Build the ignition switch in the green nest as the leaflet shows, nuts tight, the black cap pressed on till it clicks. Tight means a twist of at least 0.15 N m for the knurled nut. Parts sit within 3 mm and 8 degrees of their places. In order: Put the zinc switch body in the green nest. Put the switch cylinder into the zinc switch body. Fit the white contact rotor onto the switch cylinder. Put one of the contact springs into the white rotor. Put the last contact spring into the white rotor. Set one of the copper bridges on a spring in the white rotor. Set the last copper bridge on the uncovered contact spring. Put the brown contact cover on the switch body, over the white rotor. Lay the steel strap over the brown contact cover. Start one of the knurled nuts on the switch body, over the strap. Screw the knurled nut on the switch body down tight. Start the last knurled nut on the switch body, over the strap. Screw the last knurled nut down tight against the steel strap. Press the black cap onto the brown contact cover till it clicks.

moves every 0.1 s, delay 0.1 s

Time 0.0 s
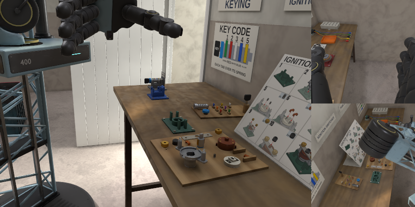C519 R488507363532526409406501467152t500408676i530590678m500590678r470590678e468423521

hold
Ri500503499r500503499
Ri500513494r500513494
Ri500520490r500520490
Ri500528482r500528482
Ri500522485r500522485
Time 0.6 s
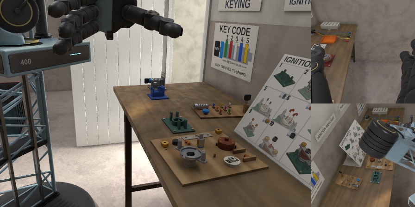C519 R489507363532526409406501467152t500408676i530605672m500590678r470605672e468423521

Ri500515489r500515489
Ri500508494r500508494
hold
hold
R501500501t500504500m500497500
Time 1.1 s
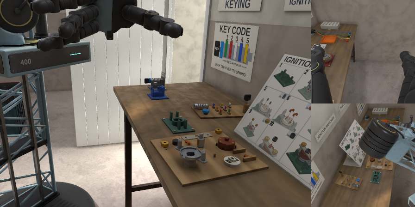C519 R489507363532526409406501467152t500407676i530624658m500590678r470624658e468423521

R503500502t500507500m500493500
R503500503t500510500m500490500
Rt500511500m500489500
Rt500510499m500490499
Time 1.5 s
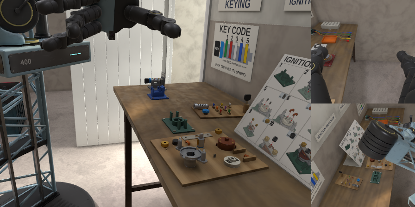C519 R490507364532526409406501467142t500416676i530623658m500581679r470623658e468424523

Rt500508499m500490499
Rt500506499m500490499
Rt500506500m500495500
Rt500507500m500495500
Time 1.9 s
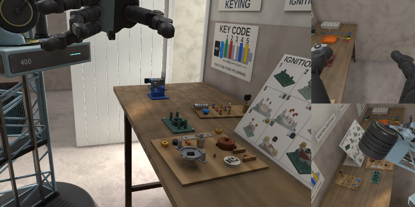C519 R489507364532526409406501467120t500425676i530623658m500569678r470623658e468424523

Rt500504501
Rt500503501i500499500m500486501r500499500
R500501499t500498500i500501499m500498500r500501499
R500502498500500501500t500502499i500502498m500501500r500502498
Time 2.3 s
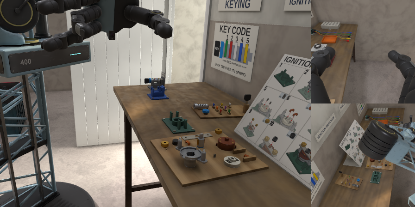C519 R489507364532526409406501467108t500429677i530621660m500561678r470621660e468424523

R500503497501500503500t500504499i500505496r500505496
R499504497501500504500
R499505497501500504500
R499507496502500505500i500501499r500501499e500493490
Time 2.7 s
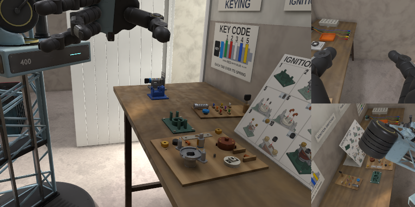C519 R489508363531527409406499467109t500432676i530624658m500564678r470624658e468424522

R499508495502500506500e499490487
R497509493502500507500e500492487
R498510493503499508500
R499510493503499509500
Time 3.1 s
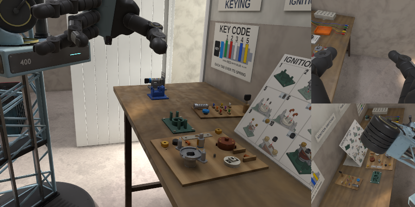C519 R489512361528533410406490467108t500433676i530625657m500564678r470625657e469421517

R497511492503499510500e501492485
R497512493503499510500e500490483
R496512492504498511500e499489481
R497512492504498512500e499489480
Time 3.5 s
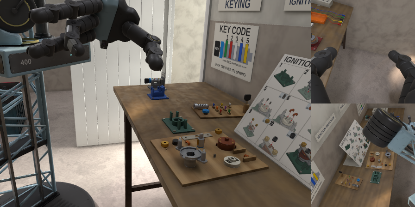C519 R487517358524541412409479465108t500433676i530625657m500564678r470625657e469418511

R497512491504498512500e498488478
R496512491505497512500e498488477
R495512491506497512500e496487477
R495511491505496513500e495487476
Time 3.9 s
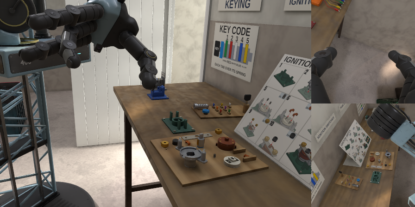C519 R486522354520550416415466459108t500433676i530625657m500564678r470625657e469414503

R495511492505496513500e494487475
R494509491506496512500
R494509491506496512500
R493508491506496511500
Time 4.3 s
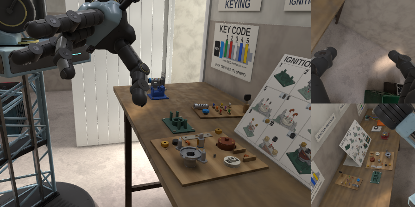C519 R484527351515559421424456453108t500433676i530625657m500564678r470625657e466409493

R494508493507495510500
R492506493507496509500
R492505492506496508500
R493504493506496507500
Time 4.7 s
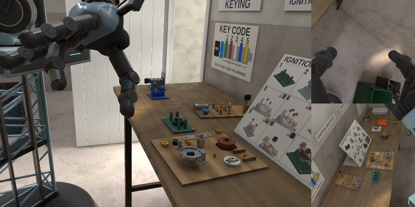C519 R480530348510569428435449443108t500433676i530625657m500564678r470625657e463404482

R492503494507497505500
R492501494507498504500
R493500495507498503500
R494499496506498502500
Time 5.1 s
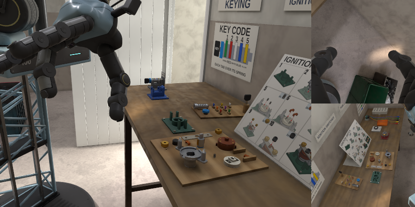C519 R477532345508575434441450436108t500433676i530625657m500564678r470625657e456398472

R493497496506498501500e477486477
R494496497506498500500e476486478
R495496498506497500500e475487479
R495496500506497500500
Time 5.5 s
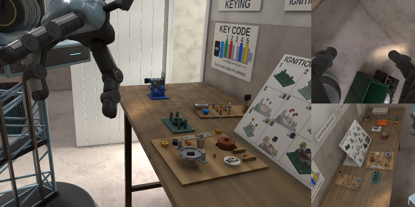C519 R474531344509581442444455430108t500433676i530625657m500564678r470625657e446393463

R495496502506496501500
R496496505506495501500
R498498508507494502500
R500499512507493502500e478492488
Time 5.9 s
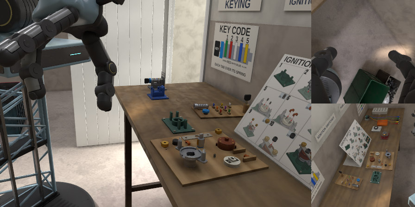C519 R472529345511585448449460424108t500433676i530625657m500564678r470625657e436388456

R501501516508491503500e480493491
R502502521508490503500
R503503525508489503500
R505504529508487503500
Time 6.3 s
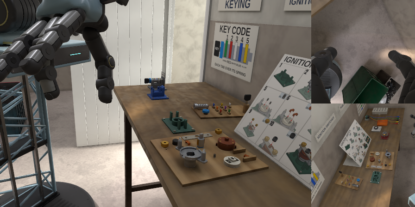C519 R473530353513591460462468413108t500433676i530625657m500564678r470625657e427385452

R506503531509486502500
R506502531509486502500
R506501532508485502500
R507500533508485501500
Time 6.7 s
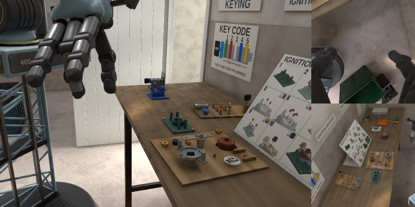C519 R476531366517595474482477404108t500433676i530625657m500564678r470625657e419383450

R506498532508485501500
R505496531507485500500
R506495531507485500500e484496499
R506494531506485499500e485497499
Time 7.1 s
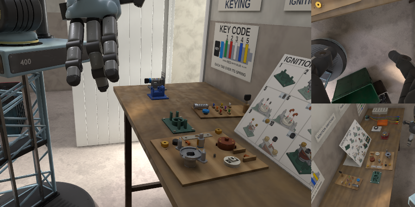C519 R479530380520597487504486401108t500433676i530625657m500564678r470625657e414381451

R505493529506485499500e486497501
R504492529506486499500e488497502
R504492528505486498500e489497503
R504492527505486498500e490497503
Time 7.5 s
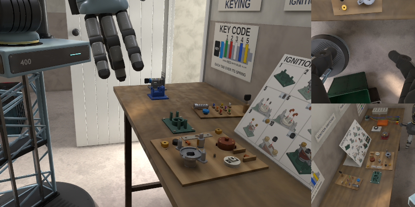C519 R482527393523597499525493403108t500433676i530625657m500564678r470625657e408380452

R503492526504487498500e490498503
R502492523504488498500e490498504
R501492521504489498500e492498504
R500493520504489498500e493499504
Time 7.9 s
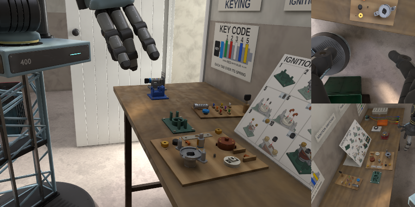C519 R483524404525597508543497410108t500433676i530625657m500564678r470625657e403379454

R499494517503490498500e493499504
R497494516503491498500e493499504
R496495514502492499500e494498503
R495497512502493499500
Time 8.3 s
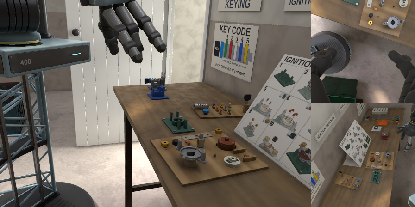C519 R483521410526596515554498416108t500433676i530625657m500564678r470625657e400378456

R495497509502494499500
R495497508502495499500
R495497507501496499500
R495498507501496500500
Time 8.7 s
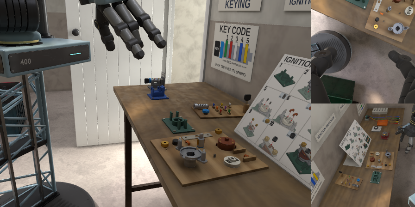C519 R481520415526595519562499421108t500433676i530625657m500564678r470625657e398378457

R496499506501496500500
R497499504501497500500
R497499503501498499500
R497499503501498499500
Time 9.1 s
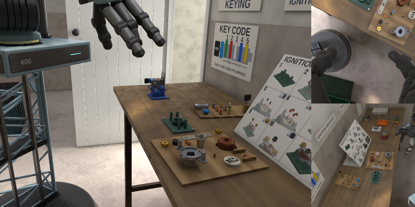C519 R480519418525594521566500425108t500433676i530625657m500564678r470625657e397377459

R498499502501498500500
R499500501
R499500501
hold
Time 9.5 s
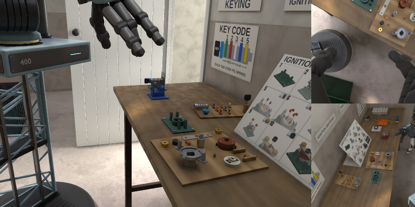C519 R479519419525594523567500426108t500433676i530625657m500564678r470625657e397377459

hold
hold
R511506495
R522513489e520506474
R533520483
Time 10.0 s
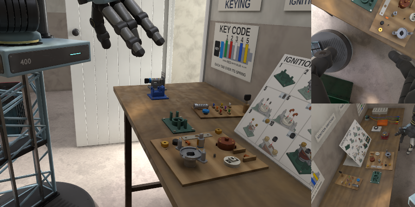C519 R480520418525594523567500426108t500433676i530625657m500564678r470625657e398378458

R536523481
R539524481
R541525480
R540524479
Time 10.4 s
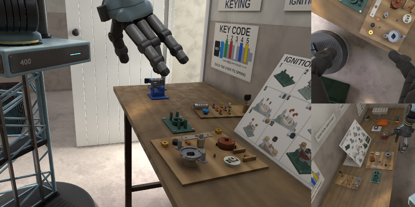C519 R495529410524594524568501426108t500433676i530625657m500564678r470625657e411383441

R540524480
R540524481499500499500
R540524481
R537522482
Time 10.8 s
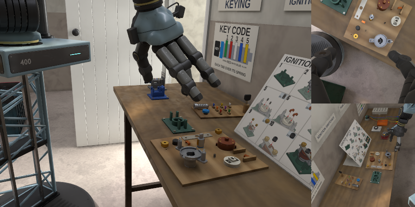C519 R509538402524594524568501426108t500433676i530625657m500564678r470625657e426391427

R532520484
R525515487
R518511490
R510505495
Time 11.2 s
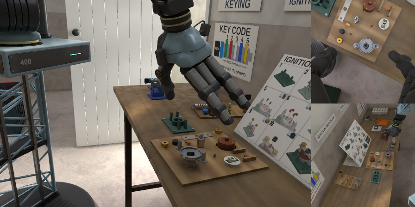C519 R525548394524594524568501427108t500433676i530625657m500564678r470625657e437401418

hold
hold
hold
R500500500
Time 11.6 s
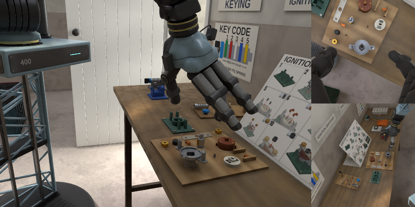C519 R527549393525594523568500427108t500433676i530625657m500564678r470625657e439402417

R500505500e499505499
R500513500e499513499
R500521500e500520499
R500525500e501523499
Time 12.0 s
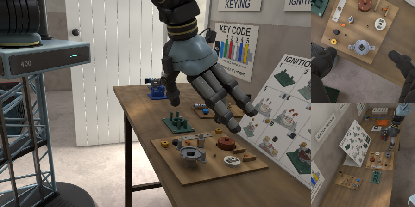C519 R527552393525594523568500426108t500433676i530625657m500564678r470625657e439405416

R500526500e502524498
R500524500e501523499
R500517500e498520502
R499508500e497513503
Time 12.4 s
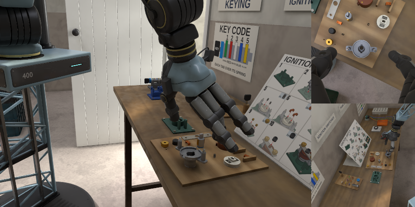C519 R527561393525594523568500426108t500433676i530625657m500564678r470625657e440415416

hold
hold
hold
R500501500
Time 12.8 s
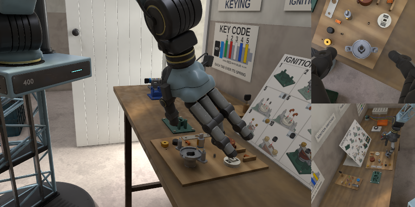C519 R527564393525594523568500426108t500433676i530625657m500564678r470625657e439418417

R500501500
R500507501
R499516502
R499522502
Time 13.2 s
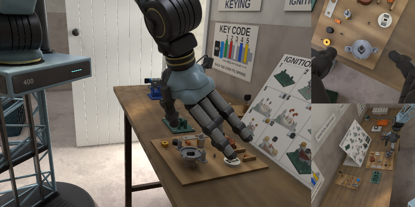C519 R527566393525594523568500426108t500433676i530625657m500564678r470625657e439418416

R499523501
R499520501
R499518501
R500511500
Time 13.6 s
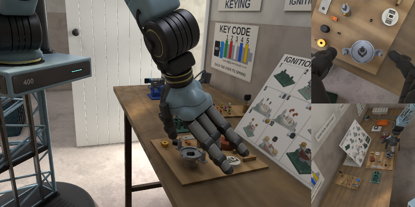C519 R527576393525594523568500427108t500433676i530625657m500564678r470625657e443422412

hold
R500500500
hold
Rt500501500m500499500
Rt500504500m500495500
Rt500505500
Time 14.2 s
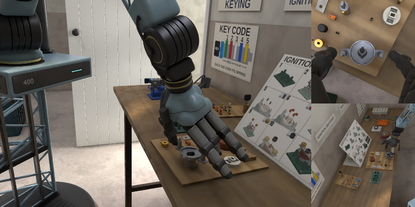C519 R527577393525594523568500426108t500433676i530625657m500564678r470625657e444424411

Rm500495500
Rt500503500m500495500
Rt500502500m500495500
Rt500502500m500495500
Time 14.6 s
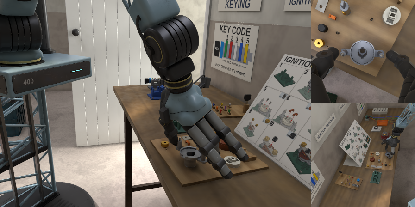C519 R527577393525594523568500426098t500437676i530625657m500559678r470625657e444424411

Rt500503500m500495500
Rt500504500m500495500
Rt500504500m500495500
Rt500504500m500495500
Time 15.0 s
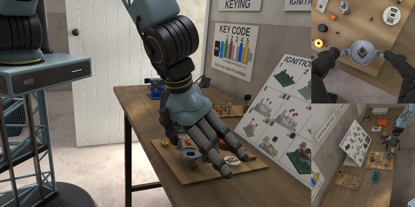C519 R527577393525594523568500426091t500439676i530625657m500554678r470625657e444424411

Rt500504500m500500501
Rt500502500i500499501m500495500r500499501
Rt500507500i500495504m500487499r500495504
Rt500511500i500493506m500479497r500493506
Ri500493506r500493506
Rt500514499i500492506m500480497r500492506
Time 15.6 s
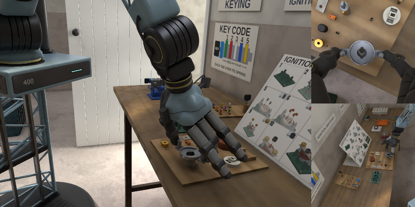C519 R527577393525594523568500426084t500442676i530621660m500550678r470621660e444424411

Ri500492506r500492506
Ri500492506r500492506
Rt500514500i500492505r500492505
R500491501i500492505r500492505
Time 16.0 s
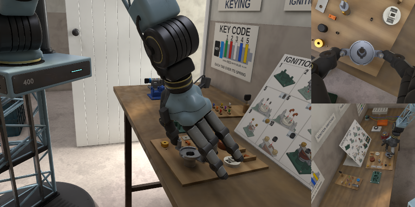C519 R527578393525594523568500426084t500443676i530612667m500549678r470612667e444424411

R499480502
R498470513500502500500i500493504r500494504
R498467526500506500500
R497474540499509501500
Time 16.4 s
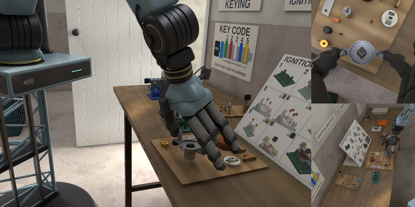C519 R527571395525594523567500426084t500443676i530604672m500549678r470604672e441419415

R496486548499510501500i500497501r500499500
R495495552500510501500r500501499
R495499553500510500500i500498501r500501499
R495500553500510500500i500496501r500498501
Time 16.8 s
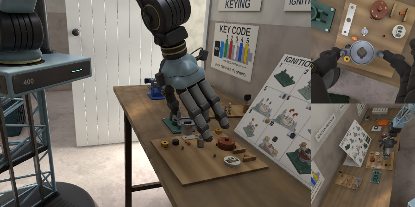C519 R526564414527594518556500417084t500443676i530599675m500549678r470601674e437411430

R495501553500510500500
R495501553501511500500
R495501553501511500500
R495501551500510500500
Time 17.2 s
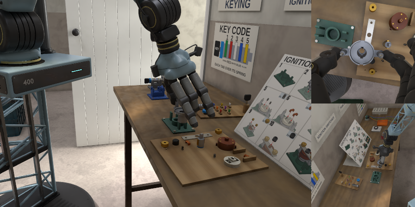C519 R525564437530594514542500409084t500443676i530594676m500549678r470600675e437406443

R496502547500508500500
R497504537500505500500
R497507525
R499506514
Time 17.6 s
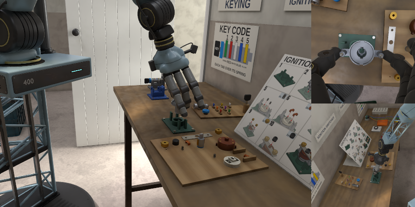C519 R524565456532594510530500405084t500443676i530594676m500549678r470599675e438405455

R499502505501500500500
hold
hold
R501506500
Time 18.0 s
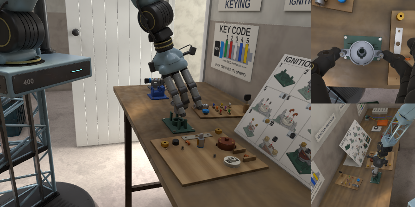C519 R524567460532594511530500405084t500443676i530594676m500549678r470599675e439405456

R502512499
R501514498
R500511500
R499506501
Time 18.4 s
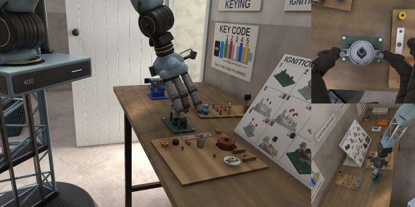C519 R524570459532594511530501405084t500443676i530594676m500549678r470599675e443407454

hold
hold
R500499500
R500500500
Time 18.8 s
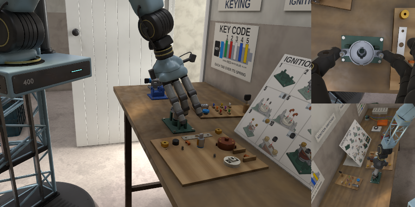C519 R524573460532594511530501405084t500443676i530594676m500549678r470599675e444408452

R500502499
R500504499
R500505500
R500505500
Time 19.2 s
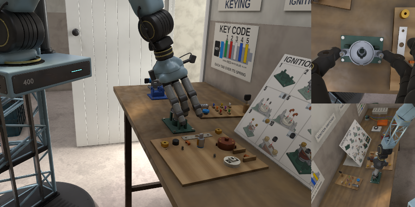C519 R524574459532594511530501405084t500443676i530594676m500549678r470599675e445409452

R499505500
R499505500
R499505500
R500505500
